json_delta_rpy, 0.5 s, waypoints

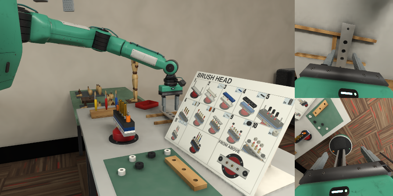R 396 -151 453, 0 0 -100, 0 -100 0, 110. L 646 540 51, 0 0 -100, -92 -38 0, 56. Base. Camera 574 -591 381, -4 97 -24, 100 4 -1

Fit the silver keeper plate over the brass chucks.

{"right": {"position": {"x": 0.3, "y": 0.1, "z": -0.1}}, "left": {"position": {"x": -0.2, "y": 0.6, "z": -25.7}}, "base": {"forward": 0.0, "left": -0.1, "turn_left": 0.0}}
